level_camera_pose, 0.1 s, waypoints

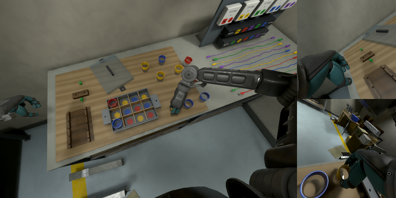R 163 626 222, -1 100 1, -44 0 -90, 45, tips 15 17 124, 23 76 125, 6 77 125, -10 40 62. L -525 497 164, 0 100 0, 33 0 -94, 27, tips 15 -26 124, 23 -68 125, 6 -68 125, -10 -40 66. Base. Camera 697, 0 91 40, 100 0 0
R541657306499600501456500410045t500500500i500500500m500500500r500500500 L369624291500600500533500406027t500500500i500500500m500500500r500500500 B500500500

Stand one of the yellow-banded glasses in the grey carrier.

R541657306499600501456500410030t501515497i499491498m500491498r500500499
